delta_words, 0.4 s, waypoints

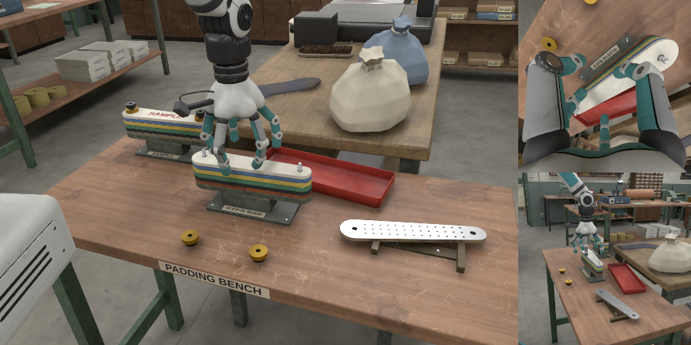R -61 389 700, 0 100 0, 42 0 91, 125, tips 0 -55 147, 33 -10 147, 46 63 147, -47 64 146, -38 -12 150. Base. Camera 1333, -3 53 85, 100 6 0

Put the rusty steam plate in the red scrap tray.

R down 10 near 1 tipaway 0 close 1t500500500i499501500m500500500r501499500l514504498 B499500500
